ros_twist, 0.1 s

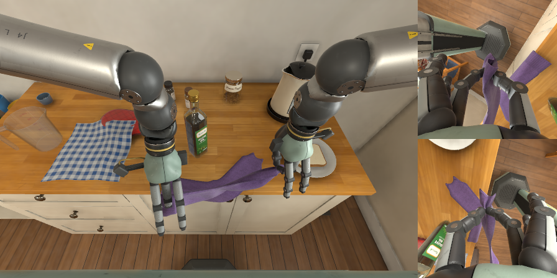R 398 -196 1082, 0 0 -100, -95 -30 0, 0, tips 0 -12 146, 23 78 145, 0 4 147, -23 78 145. L 301 102 1083, -39 1 -92, 88 30 -37, 0, tips 0 11 146, 23 -78 145, 0 -5 148, -23 -78 145. Base. Head 0 52. Camera 130 0 1546, 61 0 -79, 0 -100 0

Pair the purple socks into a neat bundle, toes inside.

right_twist: {linear: {x: -0.015, y: 0.001, z: -0.042}, angular: {x: 0.00, y: 0.05, z: 0.00}}
right_gripper: {position: 0.000}
right_thumb: {thumb_x: 0.000, thumb_y: 0.000, thumb_z: 0.000}
right_index: {index_x: 0.000, index_y: 0.000, index_z: 0.000}
right_middle: {middle_x: 0.000, middle_y: 0.000, middle_z: 0.000}
right_ring: {ring_x: 0.000, ring_y: 0.000, ring_z: 0.000}
left_twist: {linear: {x: -0.010, y: -0.006, z: -0.047}, angular: {x: -0.04, y: 0.05, z: 0.00}}
left_gripper: {position: 0.000}
left_thumb: {thumb_x: 0.000, thumb_y: 0.000, thumb_z: 0.000}
left_index: {index_x: 0.000, index_y: 0.000, index_z: 0.000}
left_middle: {middle_x: 0.000, middle_y: 0.000, middle_z: 0.000}
left_ring: {ring_x: 0.000, ring_y: 0.000, ring_z: 0.000}
cmd_vel: {linear: {x: 0.000, y: 0.000}, angular: {z: 0.00}}
head: {pan: 0.00, tilt: 0.00}
